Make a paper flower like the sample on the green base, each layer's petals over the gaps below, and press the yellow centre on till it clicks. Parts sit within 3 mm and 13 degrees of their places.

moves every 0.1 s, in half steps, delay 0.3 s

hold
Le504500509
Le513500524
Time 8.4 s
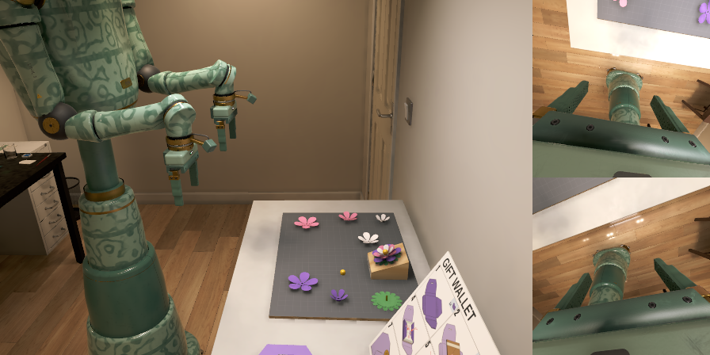C523 R441618516499600500482500402110e368563516 L463609590501600500482500402110e398560623

Le516500532
hold
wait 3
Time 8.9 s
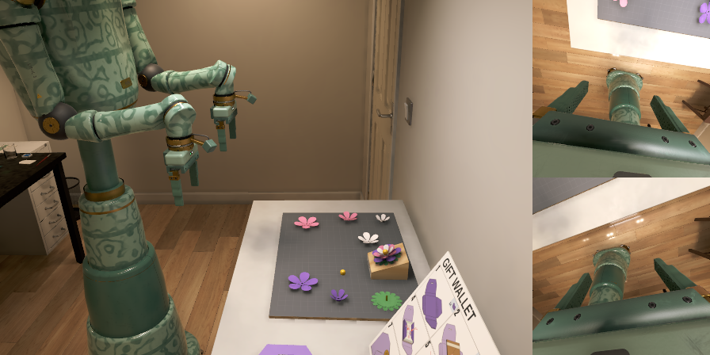C523 R441618516499600500482500402110e368563515 L464609590501600500482500402110e400560627

B501500503
B502499509
B503498518
B505497528
B507497537
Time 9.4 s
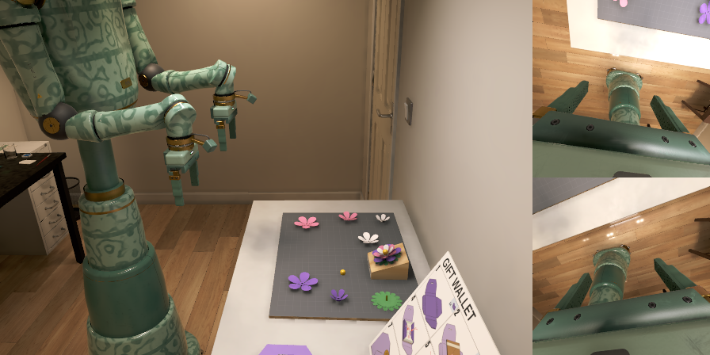C523 R441618516500600500482500402110e369563515 L464609591501600499482500402110e401560628

B509496544
B510496552
B511495558
B512494565
R498498500 B514494571
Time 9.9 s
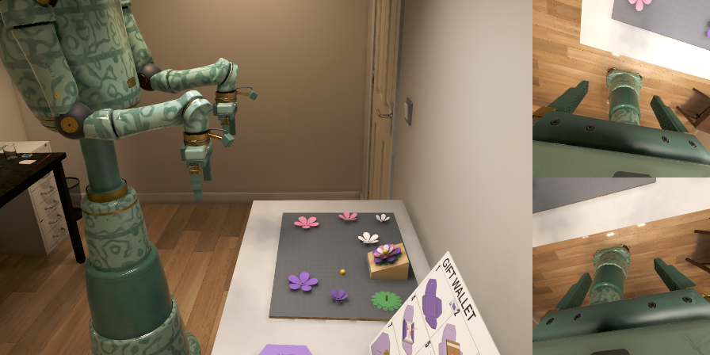C523 R453618526500600500497500400110e382563515 L465609603501600500497500400110e397560631

B515494575
B515494578
B515493582
B516493584
B517493584
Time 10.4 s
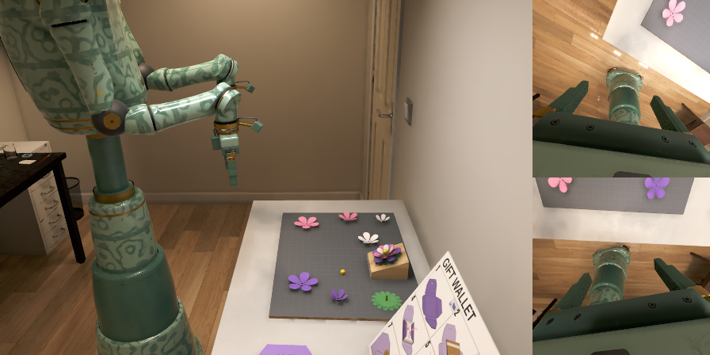C523 R471618548500600500523500403110e405563519 L462609626501600500523500403110e389560635

B516493583
B516493582
B516494581
B515494577
B514494573
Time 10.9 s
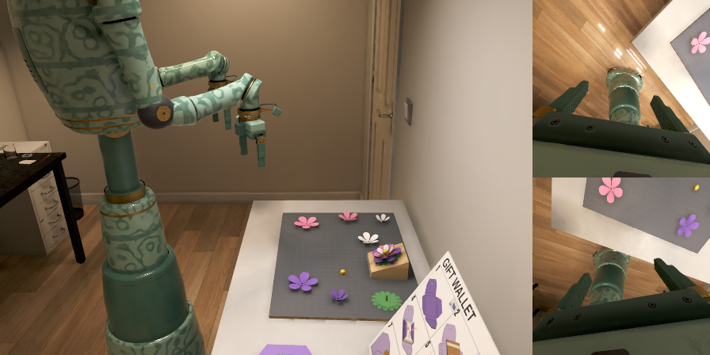C523 R483618576500600499549500413110e425563528 L452609648501600500549500413110e381560636

B513494567
L498498498 B512495562
B510495556
B509496549
B508496540
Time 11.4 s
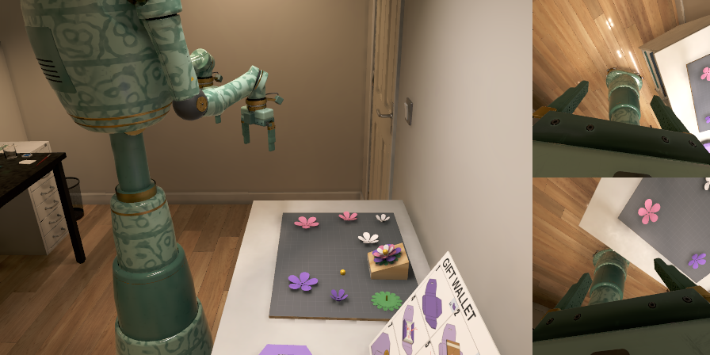C523 R486618607500600499572500431110e447563547 L436609667501600500572500431110e371560635

B506497532
B504498524
B503499515
hold
hold
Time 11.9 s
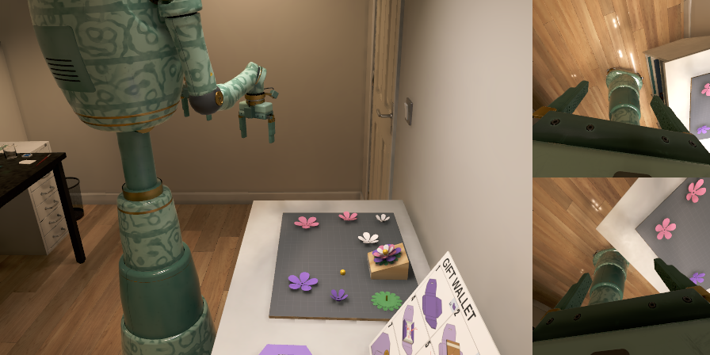C523 R485618622500600499581500442110e454563557 L427609675501600500581500442110e366560633

hold
hold
hold
hold
R504494487500504500500
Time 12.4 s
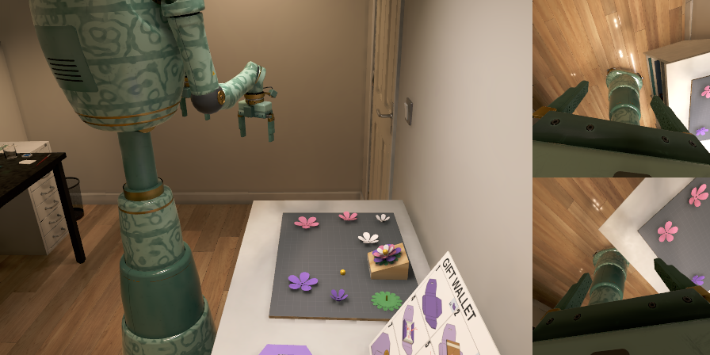C523 R485618623500600499582500443110e455563557 L426609675501600500582500443110e366560633

R509488470500510500500
R514480443500518500500
R520474421500524500500
R524470408500528500500
R525466404500530500500
R525466404498530500500
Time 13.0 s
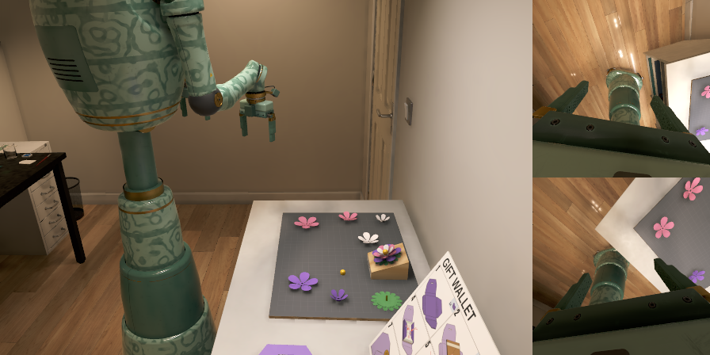C523 R486615617500600500578500437110e453564553 L426609675501600500582500443110e366560633

R526466402498530500500
R526466402498530498500
R524466402498530498500e476496468
R524468402500530500500
R526466402500530500479
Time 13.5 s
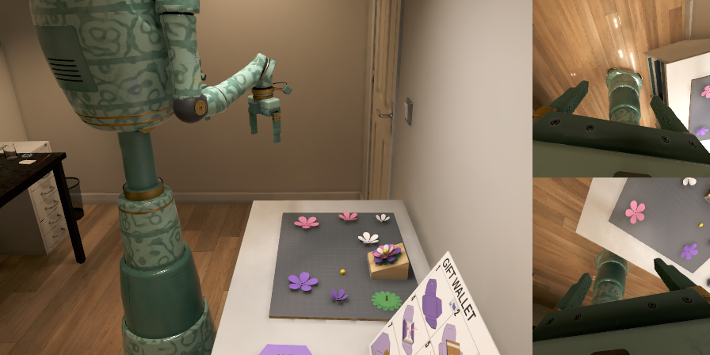C523 R493607592499600500558501419110e444565541 L426609675501600500582500443110e366560633

R526466402498530500500
R526466402498532500500
R525468404498532500500e506496477
R524466402498530500500e523486429
R526466400500530500500e535470384
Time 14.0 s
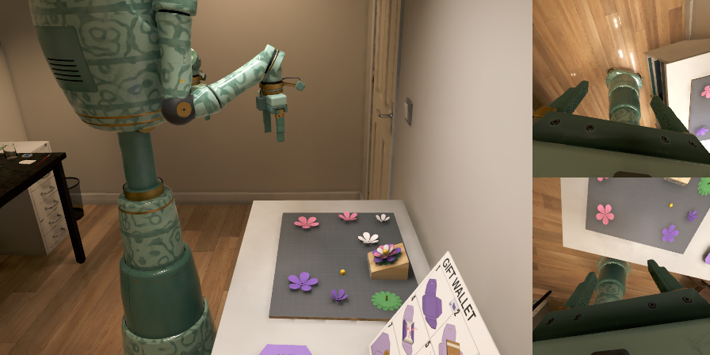C523 R500598566500600500534500406089e438564535 L426609675501600500582500443110e366560633

R526466402500530500500e536454365
R527466403500530500500e532438368
R525464406500530500500e525428381
R526464408500530500500e513434408
R526466410500528500500
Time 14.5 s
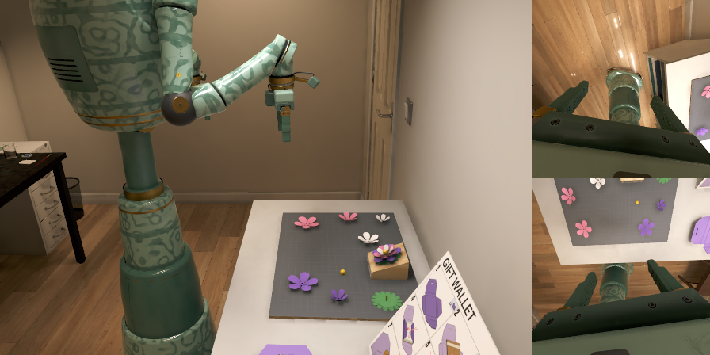C523 R507589540500600500506500400089e444558514 L426609675501600500582500443110e366560633

R521472417500526500500
R517476430500522498500
R512482453500514498500
R507488472498508500500
R504496487498504500500
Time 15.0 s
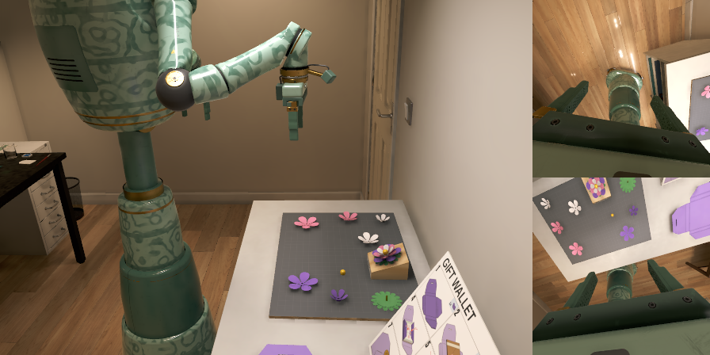C523 R514580514500600501477501403089e447542491 L426609675501600500582500443110e366560633

hold
hold
hold
hold
R500504500e500496490 L500506500e500506500
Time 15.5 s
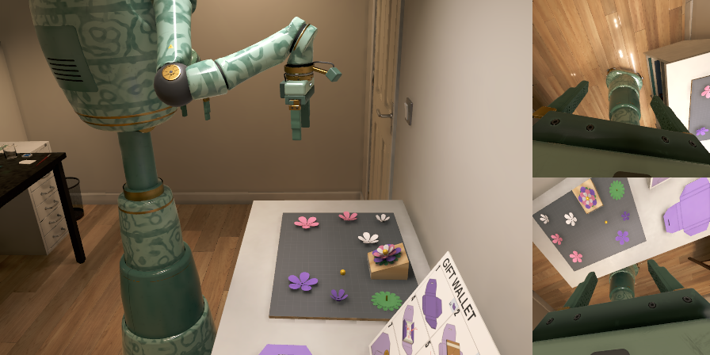C523 R515578509500600500471500404089e448540489 L426609675501600500582500443110e366560633

R500512500e502488477 L500512500e500514500
R500520500e503486471 L500520500e500522500
R500526500e503492473 L500524500e500526500
R498532500e502502477 L498532500e500534500
R498536500e504508479 L498538500e500540500
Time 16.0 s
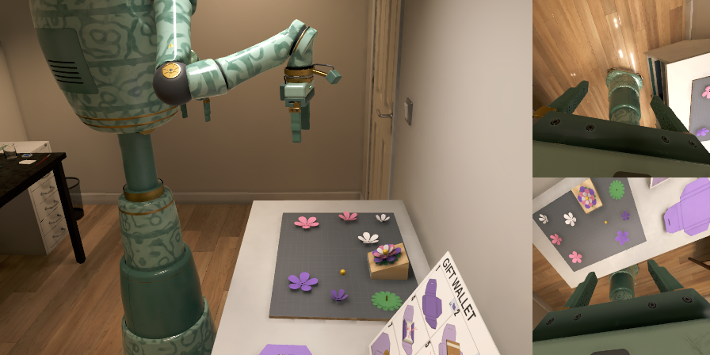C523 R515580509500600500471500404089e448538486 L426612675501600500582500443110e366563633

R500542502e505514481 L500544500e500542500
R500548502e503518485 L500548500e498542502
R500550500e502520487 L500550500e498542502
R500548498e502522489 L500548500e498542500
R498542500e504524489 L500542500e500542500
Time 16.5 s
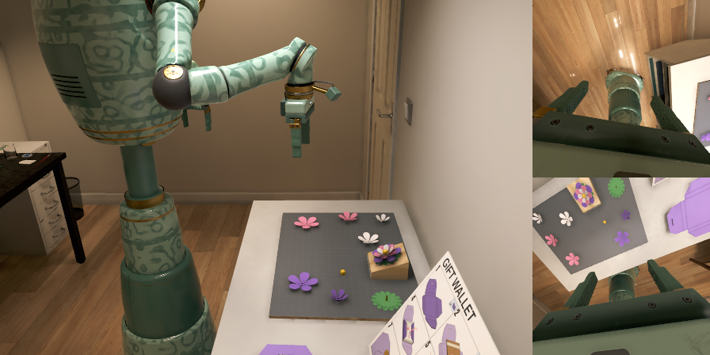C523 R515591509500600500471500404089e449541480 L426623675501600500582500443110e366573634

R498538500e504524491 L500538500e500542500
R500538500e504526491 L500538500e500542500
R500542500e505528493 L500542500e500542500
R500542500e503528493 L500542500e500542500
R500540500e503528493 L500540500e500542500
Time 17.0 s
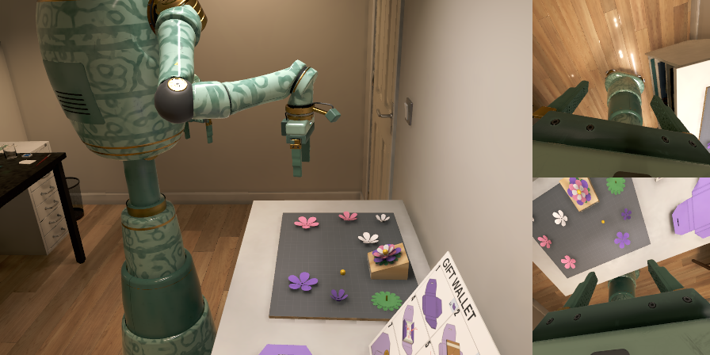C523 R515602509500600500471500404089e450546478 L426634675501600500582500443110e366582634

R500542500e505528493 L500542500e500542500
R500540500e505528495 L498542500e500542500
R500538500e503528495 L498538500e500542498
R498542500e503530495 L500542500e500542500
R498542500e503530495 L500542500e500544500
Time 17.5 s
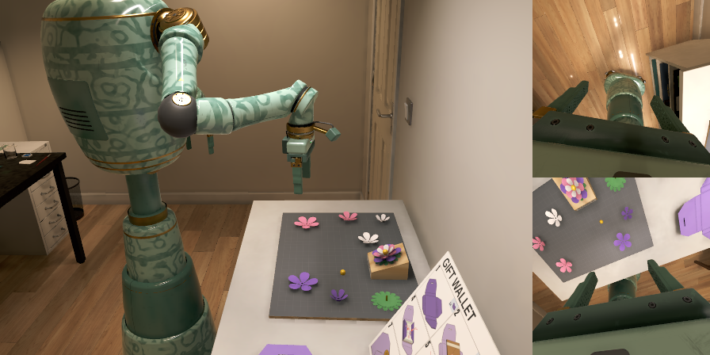C523 R515614509500600500471500404089e451555476 L426646675501600500582500443110e365595634

R500544500e504532497 L500544500e500544500
R500542500e504530497 L500542500e500544500
R500540500e504530497 L500542498e500544500
R500538500e504532497 L500540500e502544500
R498542500e502536500 L500544500e502544500
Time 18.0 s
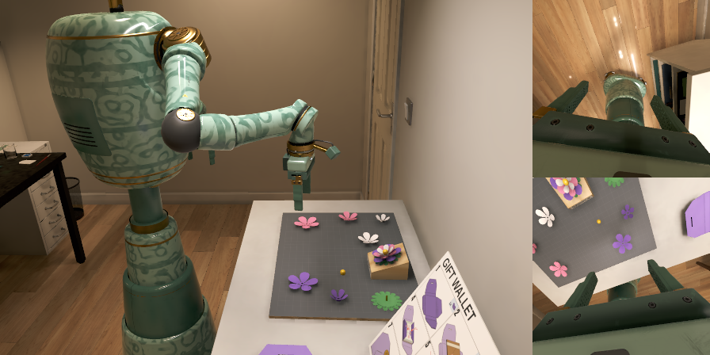C523 R515625509500600500471500404089e451561475 L426656675501600500582500443110e365605634

R498544500e500538502 L500542500e500544500
R500542500e500538502 L498540500e500544500
R500542500e500540502 L498542500e500544500
R500540500e500538502 L500542500e500544500
R500542500e500540502 L500544500e500544500
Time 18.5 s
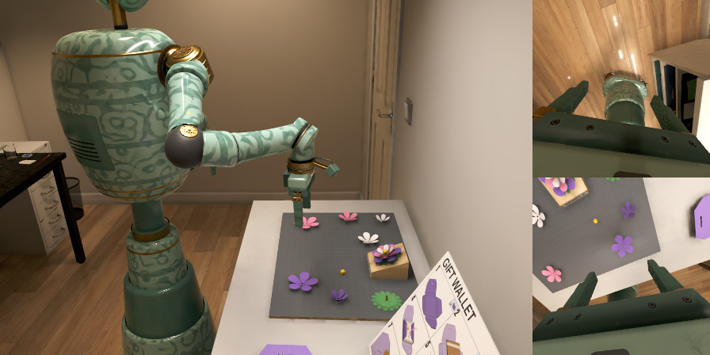C523 R515636509500600500471500404089e452570475 L426668675501600500582500443110e366617634

R500540500e500540502 L500540500e502544500
R500542500e501540504 L500542498e502544500
R498542500e501540504 L500542498e500544500
R498542500e499540504 L500542500e500544500
R500540500e501538504 L498542500e500544500
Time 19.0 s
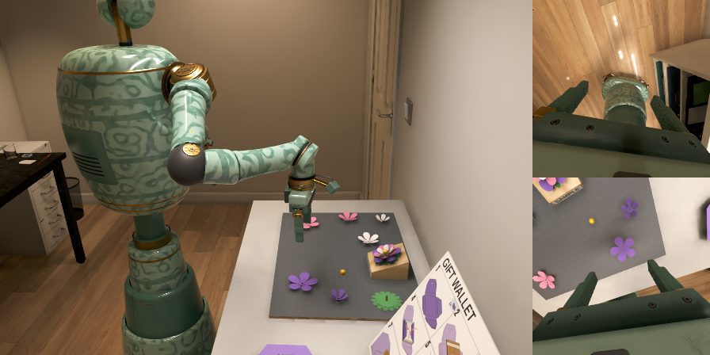C523 R515649509500600500471500404089e452583476 L426680675501600500582500443110e366631634

R500538500e501538504 L500540500e502544500
R500540500e499538504 L500542500e502544502
R500542500e499538504 L500542500e502544502
R500540500e499538504 L498540500e500544500
R498542500e499538506 L498542500e500544500
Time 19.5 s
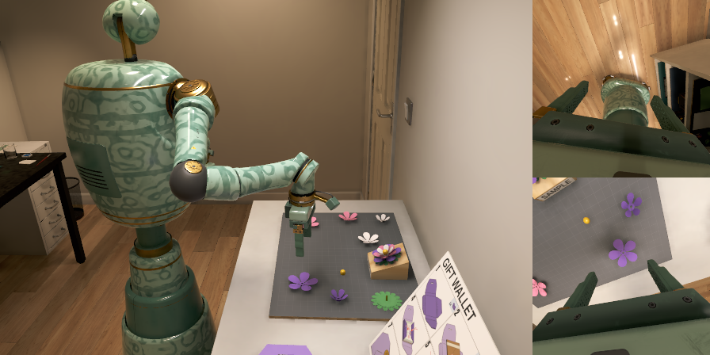C523 R515658509500600500471500404089e451591477 L426690675501600500582500443110e366640634

R498540500e499536506 L500540500e502544502
R500540500e499536506 L500540500e502544500
R500538500e499536506 L500538500e502544500
R500534500e499532504 L500532500e504544497
R500526500e499528504 L500526500e506540497
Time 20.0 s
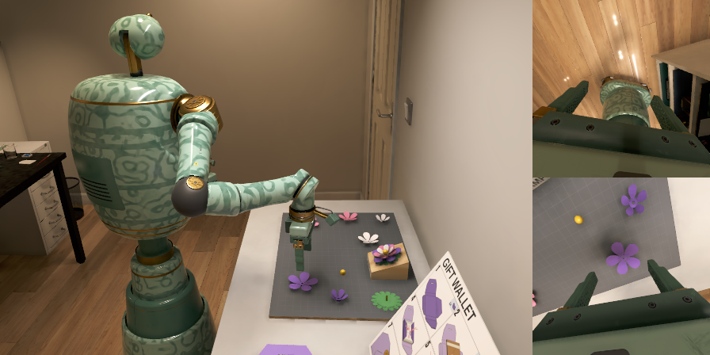C523 R515670509500600500471500404089e451601478 L426701675501600500582500443110e366652634

R500520498e499520504 L500520500e504528497
R498514498e498512502 L500512500e502516500
hold
hold
hold
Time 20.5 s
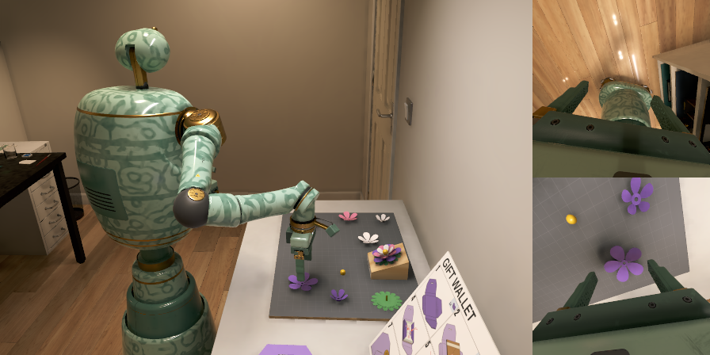C523 R515677509500600500471500404089e450609479 L426709675501600500582500443110e367663633

hold
R500506500e499512504
R498512500e493524507
R496520501500502500500e488532510
R496524501500504500500e490536514
R496528501e487544519 L500500500
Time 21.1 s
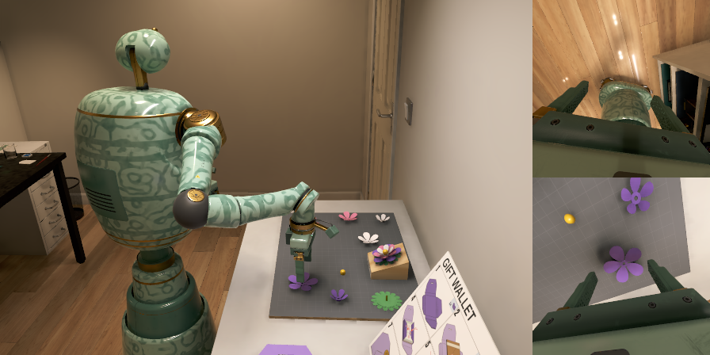C523 R515678509500600500471500404089e450612480 L426709675501600500582500443110e367663633

R498528500e488550523
R498524498e490544522
R500520498500500500496e491534518
R498514500e495526515
R500508500500500500496e496522513
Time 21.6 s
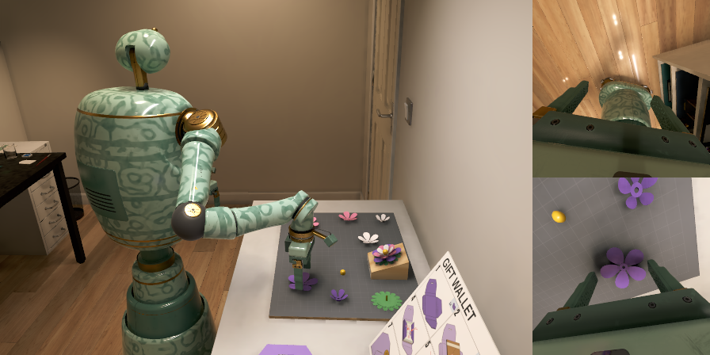C523 R514684509500600500470500405089e447621484 L426709675501600500582500443110e367663633

R500504500e498514509
R500502500500500500496e499506504
hold
R500500500500500500496
hold
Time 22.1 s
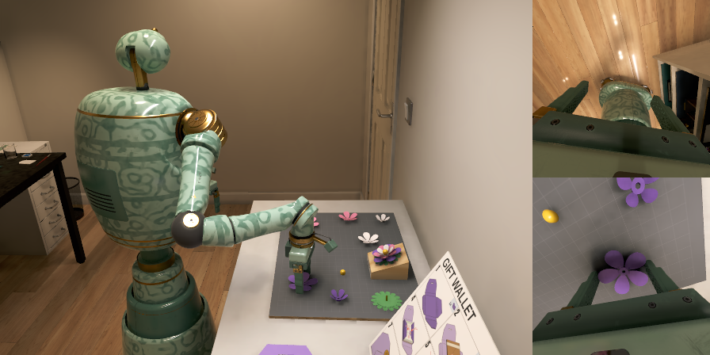C523 R514688509500600500470500405081e445628487 L426709675501600500582500443110e367663633

R500500500500500500496
hold
R500498500500500500497
hold
hold
R498500500
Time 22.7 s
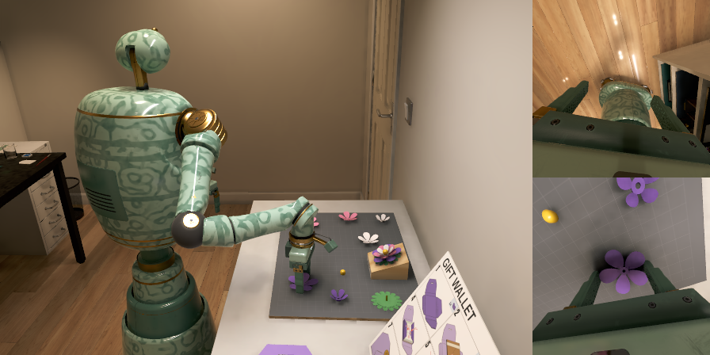C523 R514688509500600500470500405075e446628487 L426709675501600500582500443110e367663633

hold
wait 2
R502488498e501506504
R509474496e505510505
R532464488500502500500e528498497
R555462480500504500500e555482488
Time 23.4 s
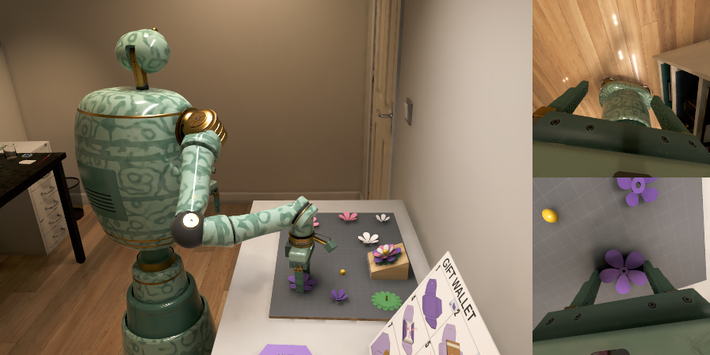C523 R514688509500600500470500405074e445627487 L426709675501600500582500443110e367663633

R576468470500504500500e571480489
R587478463500504500500e579486498
R593484462500506500500e585490507
R593490464e584492513
R595494464498504498500e585492519
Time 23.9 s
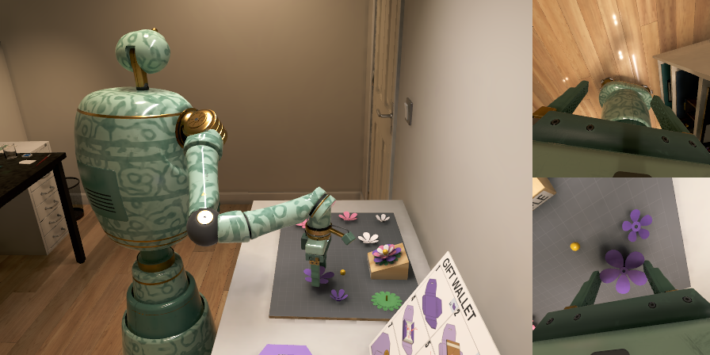C523 R530679503499600501467500406074e460625486 L426709675501600500582500443110e367664633

R595498462498506498500e584490525
R595502462500506498500e587490533
R591506465500504498500
R580510469
R562512474498502498500
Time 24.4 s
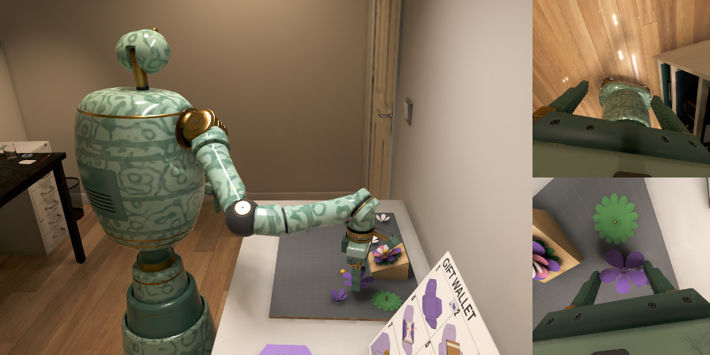C523 R555678493499600501462500407074e483622492 L426709675501600500582500443110e367663633

R541514482
R522512490
R509508494
hold
hold
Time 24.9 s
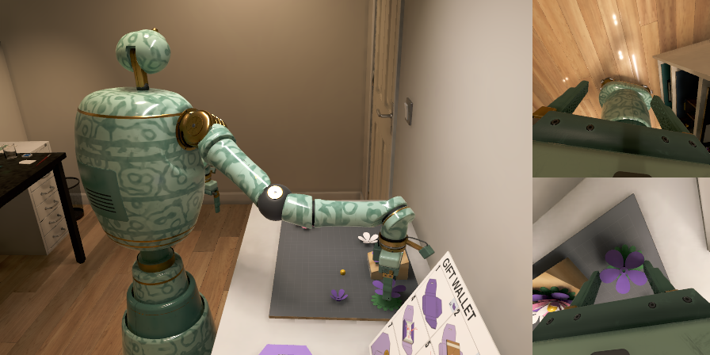C523 R569681487499600501461500408074e499618501 L426709675501600500582500443110e367664633

R494502499500502498500
R490502500500504498500
R488502500500504500500
R490504500
R494508501500502500500
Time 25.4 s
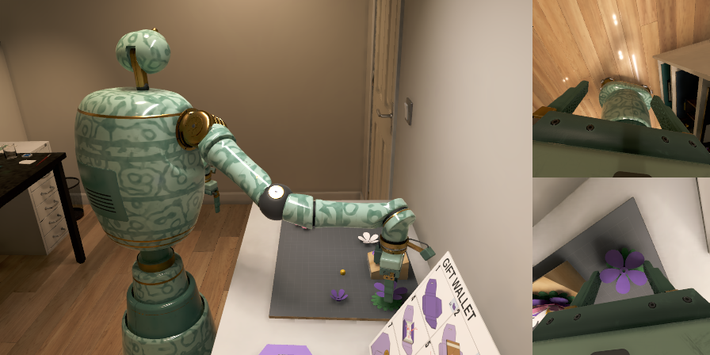C523 R569682487500600500460500408074e499618501 L426709675501600500582500443110e367664633

R498510500
R500510500
R500512500
R500512500
R498510500
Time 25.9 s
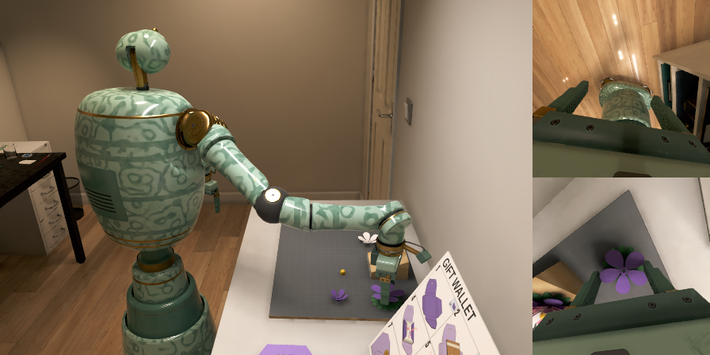C523 R567684487500600500458500409074e497620500 L426709675501600500582500443110e367664633

R500508500
R500510500
hold
hold
hold
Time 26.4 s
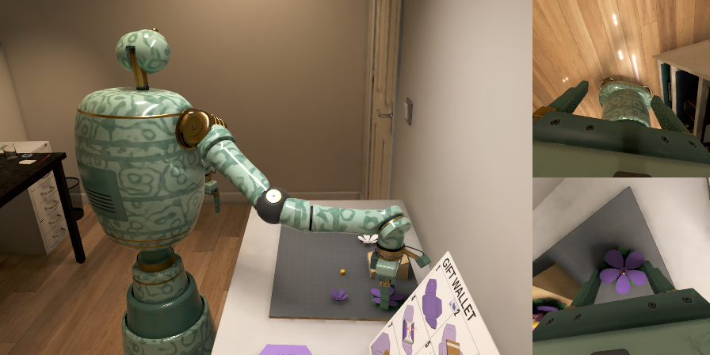C523 R568687487500600500458500409074e497621501 L426709675501600500582500443110e367664633

hold
hold
R500500500500500500513
hold
hold
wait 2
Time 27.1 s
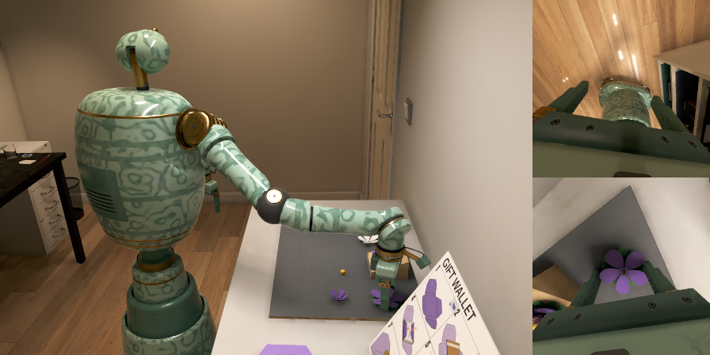C523 R567687487500600500458500409087e497621501 L426709675501600500582500443110e367664633

hold
R498484500
R498466502
R497444515
R496430533500500500485
R495432560
R493442583500502502500
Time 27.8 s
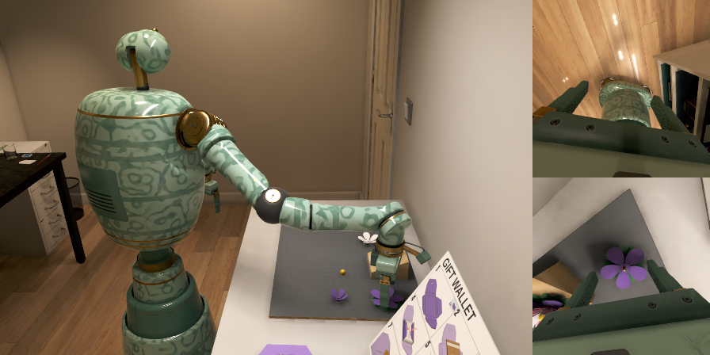C523 R567682487500600500458500409087e497620500 L426709675501600500582500443110e367664633

R494458597
R493472603
R493482605
R491490605502502500500
R492496607
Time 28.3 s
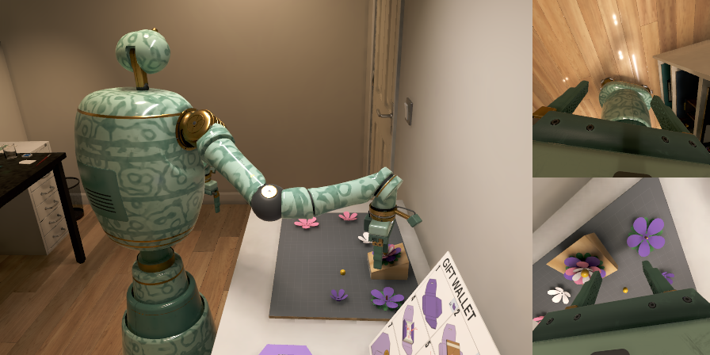C523 R566668507500600499457500410072e494616496 L426709675501600500582500443110e367664633

R492500609502502502500
R493502607
R493506607
R493508607502502500500
R493510607
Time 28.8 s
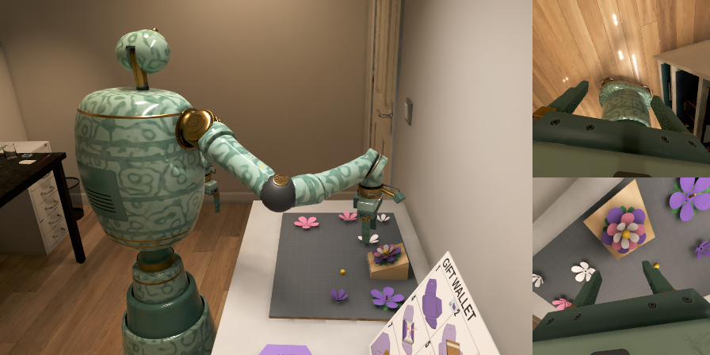C523 R565666537500600499456499410072e503610500 L426709675501600500582500443110e367664633

R494512599
R494512589
R495512582502502502500
R495514584
R496518590500502500500
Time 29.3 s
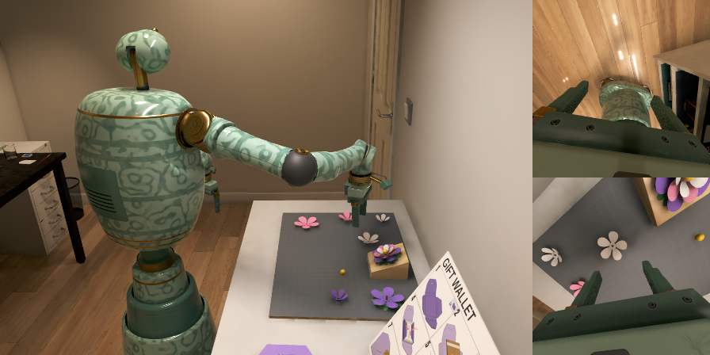C523 R563669561501600499455499411072e513600509 L426709675501600500582500443110e367664633

R494526601
R496528598502502500500
R496528586
R496526568
R498522543
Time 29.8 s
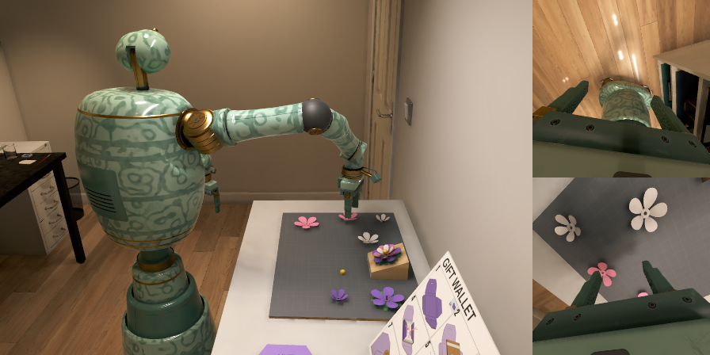C523 R562674585500600498454498411072e526575537 L426709675501600500582500443110e367664633

R500514522
R499506508
hold
hold
hold
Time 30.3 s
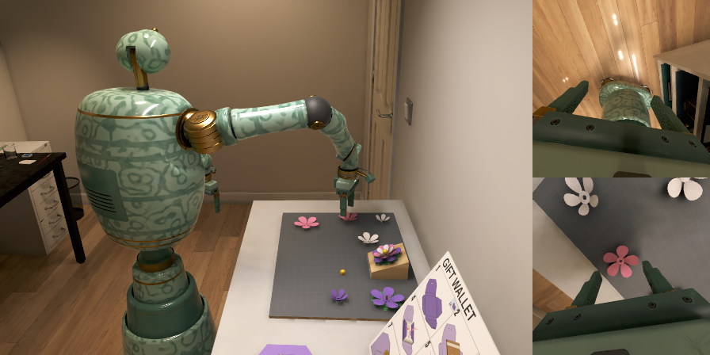C523 R561680598500600499453499411072e529577554 L426709675501600500582500443110e367664633

hold
R500498498
hold
R500498498
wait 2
R502502498500502500500
R503506495500504500500
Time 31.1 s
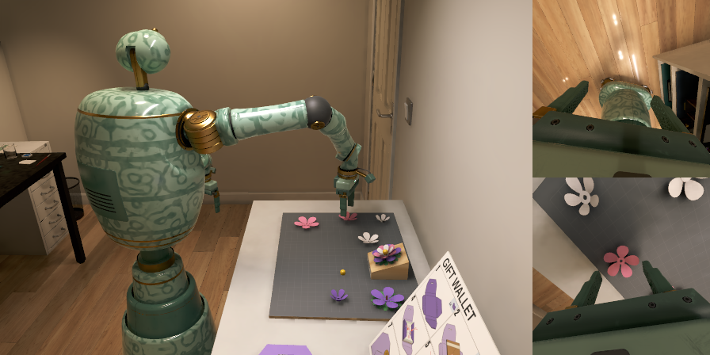C523 R561680598501600499454500411072e529577554 L426709675501600500582500443110e367664633

R505512493500506500500
R504514491502506500500
R503516493
R501518494500502500500e502510510
R500516498e500500520
R500512500500500500496e498494523
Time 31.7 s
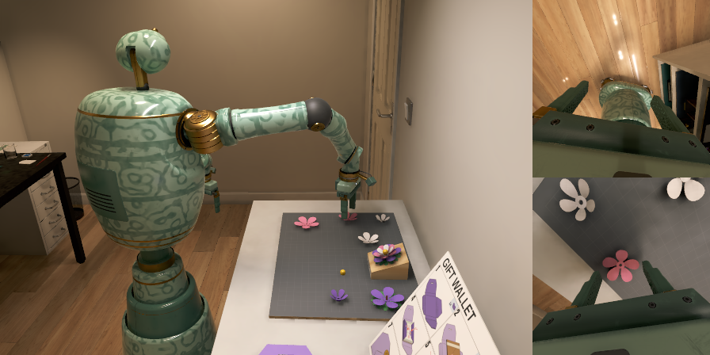C523 R562682596500600500450500413072e529579554 L426709675501600500582500443110e367664633

R500508500e499496518
R500504498500500500496
hold
R500498500500500500496
hold
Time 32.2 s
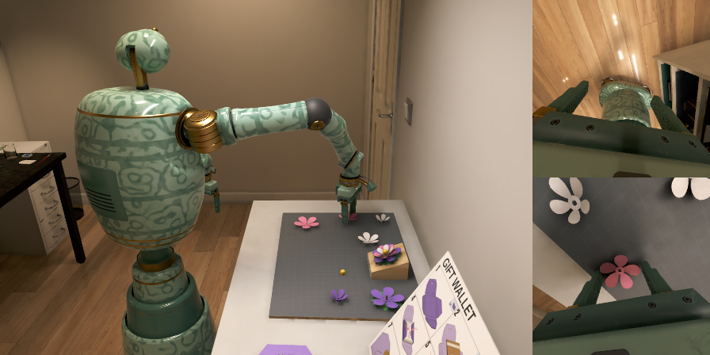C523 R563686596500600500450500414068e529579558 L426709675501600500582500443110e367663633

R500500500500500500496
hold
R500500498500500500496
hold
hold
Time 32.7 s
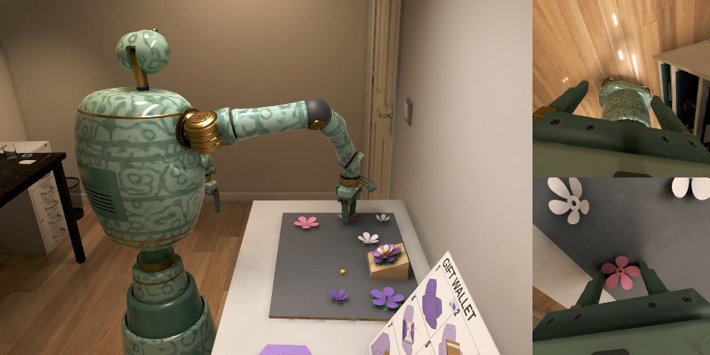C523 R563686596500600500450500414061e529579558 L426709675501600500582500443110e367664633

hold
hold
R498500500
hold
R498502498
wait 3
